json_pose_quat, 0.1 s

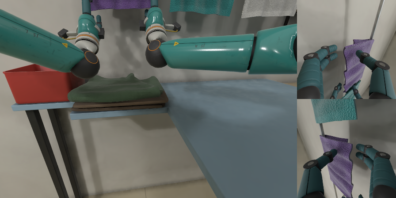R 750 -105 1096, 77 -3 64, 64 -1 -77, 47, tips 0 -32 145, 12 32 147, -12 31 147. L 744 89 1073, 77 -1 64, -64 2 77, 46, tips 0 32 145, 12 -31 147, -12 -31 147. Base. Head -8 23. Camera 192 -14 979, 91 -14 -39, -15 -99 0
{"right": {"position": [0.750, -0.105, 1.096], "rotation": [0.631, -0.291, 0.307, -0.650], "gripper": 0.047, "thumb": [0.000, -0.032, 0.145], "index": [0.012, 0.032, 0.147], "middle": [-0.012, 0.031, 0.147]}, "left": {"position": [0.744, 0.089, 1.073], "rotation": [0.647, 0.304, 0.299, 0.633], "gripper": 0.046, "thumb": [0.000, 0.032, 0.145], "index": [0.012, -0.031, 0.147], "middle": [-0.012, -0.031, 0.147]}, "base": [0.000, 0.000, 0.000], "head": [-0.148, 0.398]}

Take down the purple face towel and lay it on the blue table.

{"right": {"position": [0.750, -0.105, 1.094], "rotation": [0.631, -0.292, 0.307, -0.650], "gripper": 0.038, "thumb": [0.000, -0.027, 0.145], "index": [0.012, 0.027, 0.146], "middle": [-0.012, 0.026, 0.147]}, "left": {"position": [0.744, 0.090, 1.075], "rotation": [0.648, 0.301, 0.302, 0.631], "gripper": 0.037, "thumb": [0.000, 0.027, 0.145], "index": [0.012, -0.025, 0.147], "middle": [-0.012, -0.025, 0.147]}}
